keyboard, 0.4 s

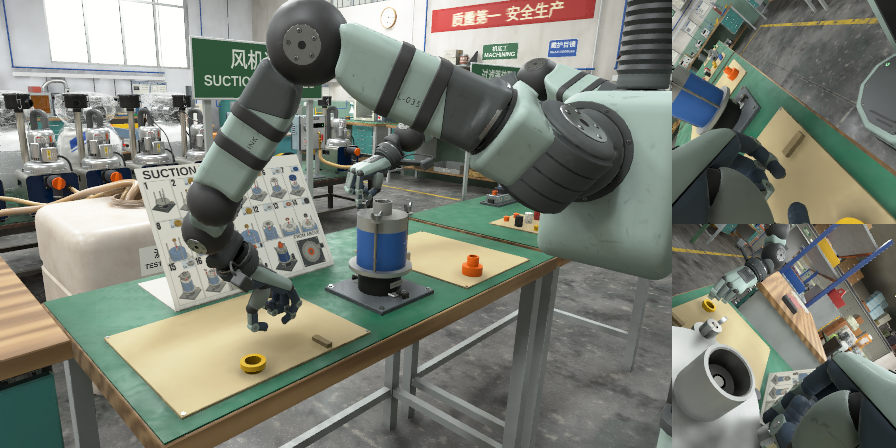R 52 232 1036, -25 96 -16, -79 -29 -53, 0, tips 18 37 67, 15 39 104, 5 37 62, -8 34 56. L -92 359 707, 0 100 1, -75 0 -66, 15, tips 14 -20 90, 14 -59 92, 6 -37 63, -8 -34 55. Base. Camera 416, 0 26 97, 100 -1 0

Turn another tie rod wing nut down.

R> d3 w20 index 0 1 0
